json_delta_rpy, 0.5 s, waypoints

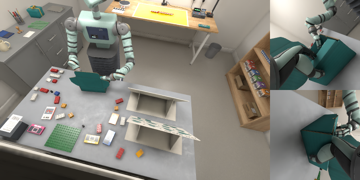R 504 -91 822, 67 -9 -74, 5 100 -7, 5, tips 11 28 104, 17 46 103, 3 46 104. L 516 103 872, 15 -33 -93, 5 94 -33, 50, tips 13 -8 104, 17 -71 105, 3 -71 105. Base. Camera 1166 348 1741, -57 3 -82, -5 100 7

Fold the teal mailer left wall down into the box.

{"right": {"position": {"x": 1.8, "y": -1.7, "z": -5.7}, "rotation": {"roll": 0.0, "pitch": -1.0, "yaw": 0.0}, "grip": 0.01, "thumb": {"thumb_x": 1.4, "thumb_y": 10.1, "thumb_z": -3.0}, "index": {"index_x": -0.2, "index_y": -4.8, "index_z": -1.5}, "middle": {"middle_x": 0.3, "middle_y": -4.3, "middle_z": -2.8}}, "left": {"position": {"x": -1.8, "y": 1.6, "z": -12.4}, "rotation": {"roll": 5.5, "pitch": -5.3, "yaw": 3.5}, "grip": 0.49, "thumb": {"thumb_x": 0.0, "thumb_y": -5.0, "thumb_z": 0.0}, "index": {"index_x": 0.0, "index_y": 5.3, "index_z": 0.0}, "middle": {"middle_x": 0.0, "middle_y": 5.0, "middle_z": 0.0}}, "base": {"forward": 0.1, "left": -0.1, "turn_left": 0.0}}
